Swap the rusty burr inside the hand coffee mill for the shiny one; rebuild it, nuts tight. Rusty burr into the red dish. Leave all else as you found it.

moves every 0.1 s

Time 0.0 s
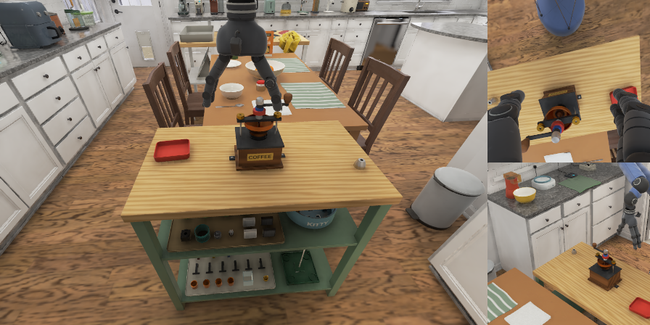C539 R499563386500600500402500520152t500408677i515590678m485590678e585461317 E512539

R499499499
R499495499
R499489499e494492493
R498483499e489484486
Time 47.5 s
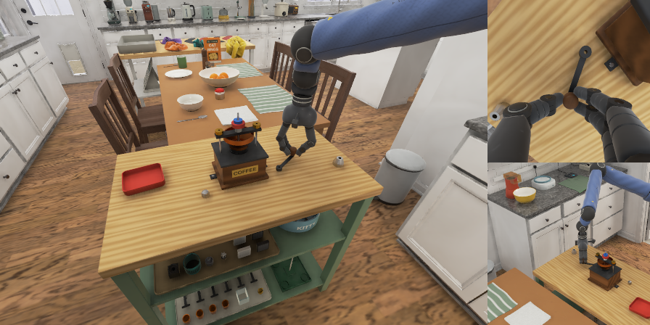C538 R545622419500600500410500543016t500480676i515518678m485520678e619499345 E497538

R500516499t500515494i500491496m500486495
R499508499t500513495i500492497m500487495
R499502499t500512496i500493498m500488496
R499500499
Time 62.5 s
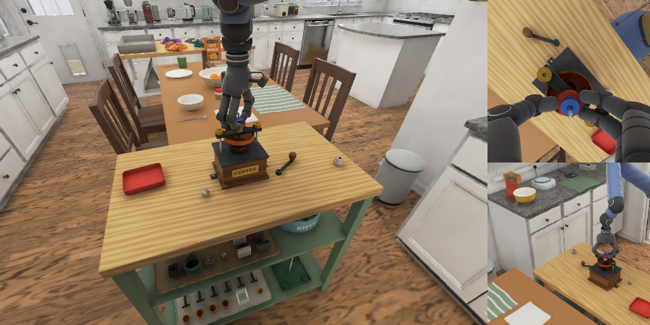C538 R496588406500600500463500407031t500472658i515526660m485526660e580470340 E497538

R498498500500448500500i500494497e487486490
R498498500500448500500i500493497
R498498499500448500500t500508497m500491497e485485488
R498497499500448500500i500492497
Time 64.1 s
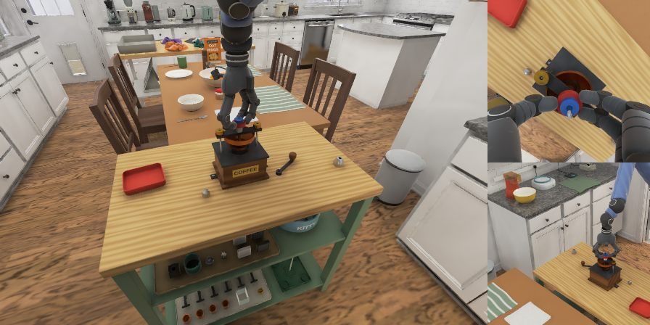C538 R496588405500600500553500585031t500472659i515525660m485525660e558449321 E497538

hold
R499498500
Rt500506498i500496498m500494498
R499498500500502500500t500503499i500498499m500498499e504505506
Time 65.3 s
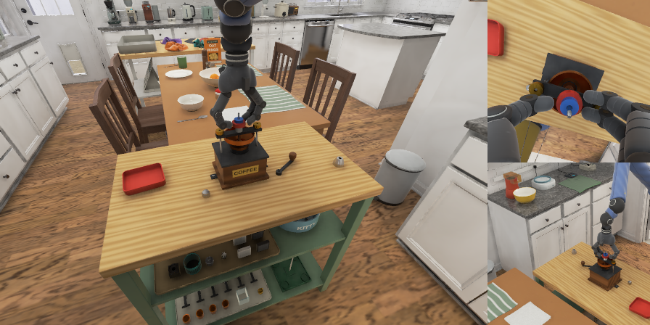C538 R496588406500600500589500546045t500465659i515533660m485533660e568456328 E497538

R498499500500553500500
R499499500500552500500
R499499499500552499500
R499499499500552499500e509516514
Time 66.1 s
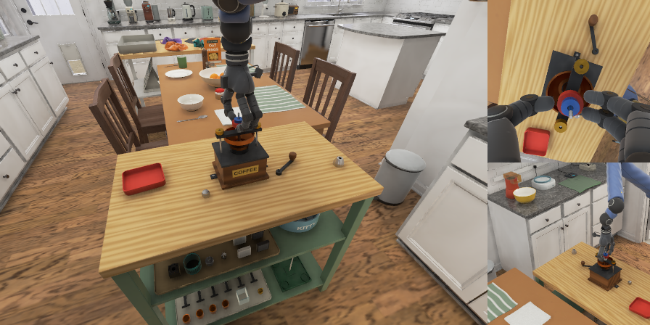C538 R496588406500600500546500411045t500465659i515533660m485533660e580469340 E497538

R500499499500551500500
R500499498500550500500e506516511
R499499499500549499500
R498498498500549499500
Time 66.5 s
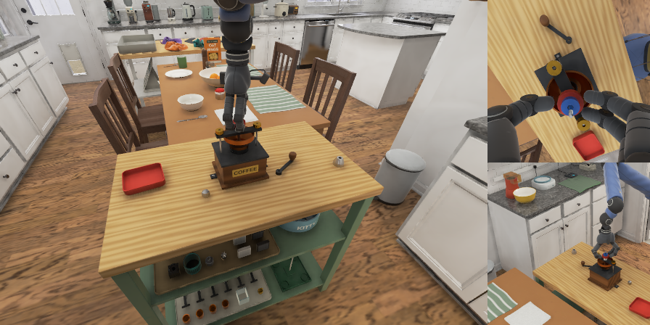C538 R496587406500600500474500404045t500465659i515533660m485533660e585476344 E497538

R499499498500550500500e506515511
R500500499500550500500
R500499498500550499500
R499499498500549499500e503515509
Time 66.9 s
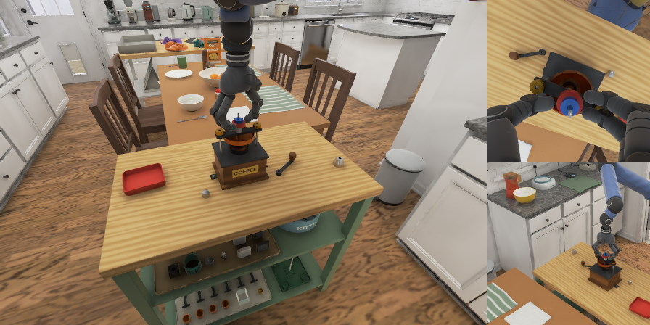C538 R496588406500600500415500447045t500465659i515533660m485533660e588482348 E497538

R499498499500550500500
R499499498500550500500e504513507
R499499498500550500500
R499499498500550499500
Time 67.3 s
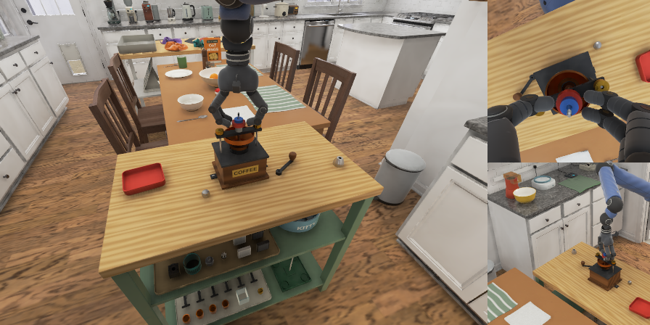C538 R496588406500600500402500519045t500465659i515533660m485533660e590487351 E497538

R499499498500549499500e502513507
R498499499500547500500e498499500
R498498498500545500500e498495498
R498498498500545500500
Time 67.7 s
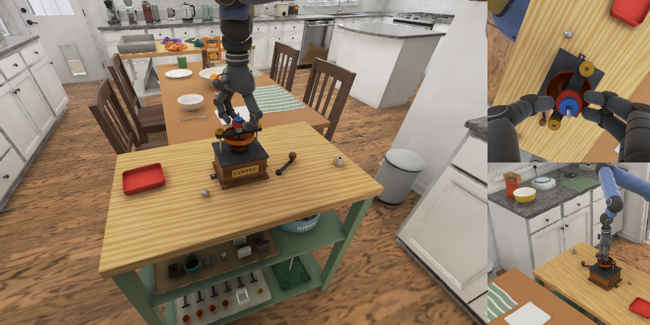C538 R496588405500600500437500577045t500465659i515533660m485533660e590488351 E497538

R499499499501548499500e502511506
R499500500500540499500
R499499499500521500500
hold
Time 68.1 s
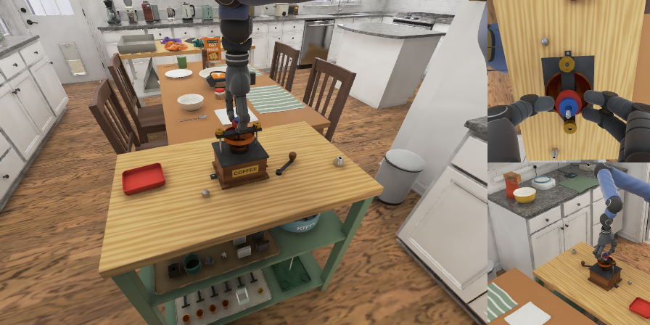C538 R496588405500600500478500597045t500465659i515533660m485533660e590491353 E497538

R499498498
hold
Rt500506500i500495500m500495500e498498499
R499499499500498500500t500509500
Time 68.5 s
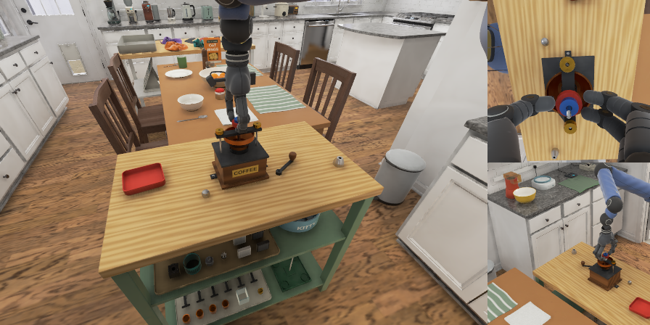C538 R496588405500600500477500597040t500468659i515531660m485531660e590491352 E497538

R499498499500496500500t500506500i500495500m500495500e497492496
R499499499500495500500t500499499i500495500m500495499e496489495
R499499499500493500500t500501498i500499500m500498499e497494498
R500499500500489500500t500509495i500494497m500493496e500503502
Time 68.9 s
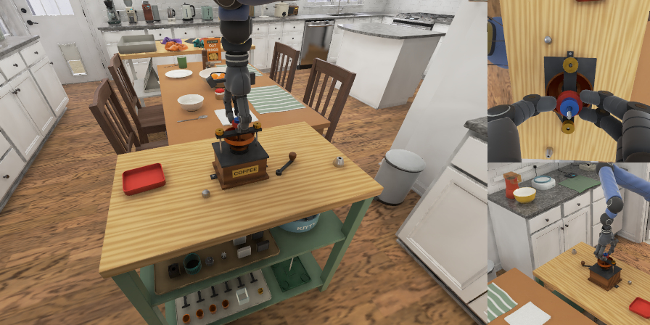C538 R496588405500600500468500595035t500470658i515527660m485527660e589487351 E497538

R500499500500479500500t500516493i500490495m500488495
R500498499500465500500t500517492i500488494m500487494
R500497500500454500500t500517493i500488496m500487495e496490495
R499497500500450500500
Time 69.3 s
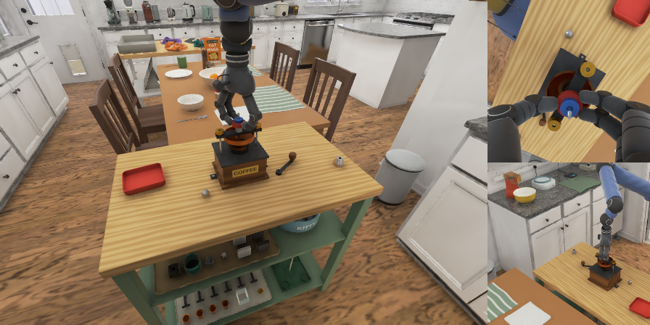C538 R496588405500600500423500564031t500472658i515525659m485526659e589485350 E497538

R499497500500449500500t500515494i500490496m500488496e495488493
R499497501500450501500t500514494m500489496
R499498501500450501500t500512495i500492497m500491497e494487492
R499498501500449500500t500511496i500493497
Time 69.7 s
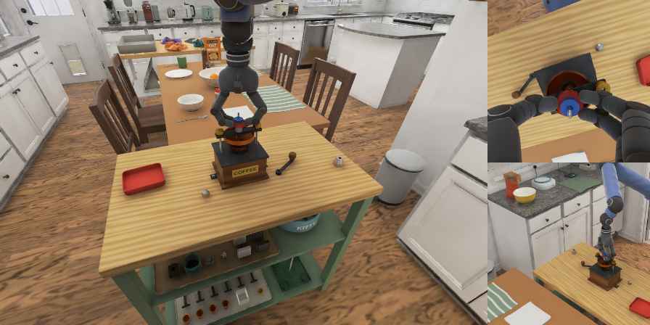C538 R496588405500600500400500495031t500472658i515525659m485526660e587480346 E497538

R499497500500450500500t500510496i500493497m500492497
R499498501500450500500t500509496i500494497e492488493
R499498501500450500500m500493497
R498498500500450500500t500508497e490486491
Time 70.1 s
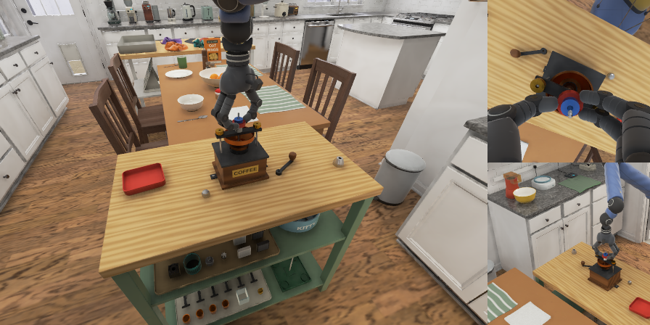C538 R496588406500600500430500429031t500472658i515526659m485526660e583474343 E497538

R498498500500449501500
R498498500500449501500e489486491
R498498500500448500500
R498497500500448500500
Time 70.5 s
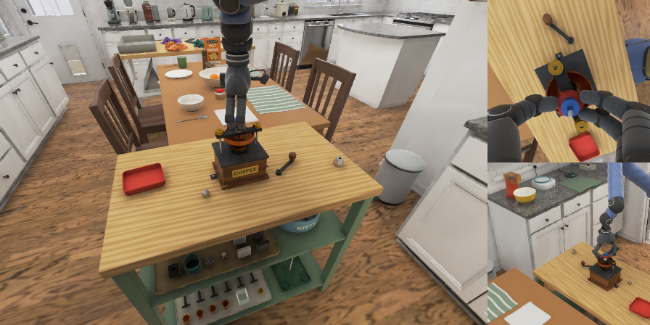C538 R496588406500600500498500400031t500472658i515526659m485526660e579467338 E497538

R498497500500447500500e486486489
R498498499500448500500
R498498499500448500500t500509497i500492497m500491497e483485488
R498498499500448500500
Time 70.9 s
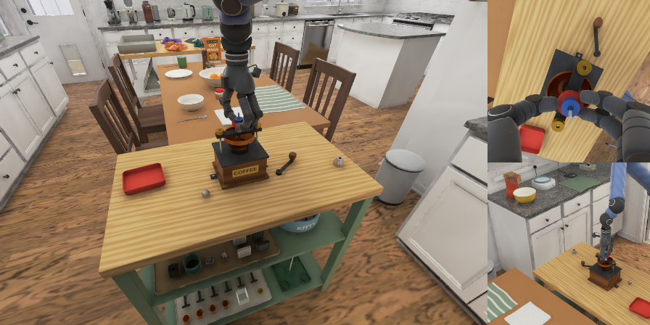C538 R496588406500600500569500427031t500473658i515526660m485527660e573460333 E497538

R499498499500447500500
R499498499500447500500i500491496e483487488
R499498499500447501500i500492496
R499498499500446501500
